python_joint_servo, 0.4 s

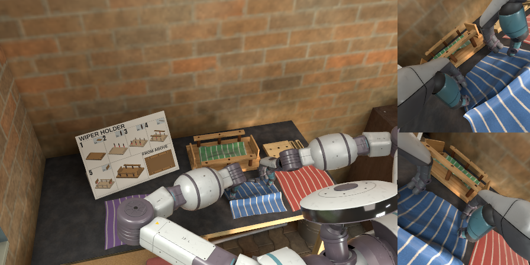R joints 135 49 -109 122 52 -68 83, 710 -126 21, -1 0 -100, 100 1 -1, 26, tips 21 35 153, 30 81 154, 6 81 154. L joints 130 44 -103 120 53 -65 71, 705 57 21, -1 2 -100, -96 27 1, 25, tips 21 -35 153, 30 -80 155, 6 -81 154. Torso joints 297. Base. Camera -265 565 1261, 73 -26 -63, -35 -94 -1
right.servo_j([2.350, 0.849, -1.903, 2.128, 0.905, -1.189, 1.454])
right.gripper.move(0.026)
right.move_thumb(0.021, 0.035, 0.153)
right.move_index(0.030, 0.081, 0.154)
right.move_middle(0.006, 0.081, 0.154)
left.servo_j([2.269, 0.767, -1.802, 2.098, 0.926, -1.131, 1.238])
left.gripper.move(0.025)
left.move_thumb(0.021, -0.035, 0.153)
left.move_index(0.030, -0.080, 0.155)
left.move_middle(0.006, -0.081, 0.154)
torso.move(0.297)
base.move(0.000, 0.000, 0.000)

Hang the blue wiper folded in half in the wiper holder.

right.servo_j([2.344, 0.848, -1.904, 2.113, 0.912, -1.179, 1.441])
right.gripper.move(0.027)
right.move_index(0.030, 0.082, 0.154)
right.move_middle(0.006, 0.081, 0.155)
left.servo_j([2.262, 0.755, -1.801, 2.070, 0.935, -1.124, 1.222])
left.gripper.move(0.027)
left.move_thumb(0.021, -0.034, 0.153)
left.move_index(0.030, -0.082, 0.155)
left.move_middle(0.006, -0.082, 0.154)
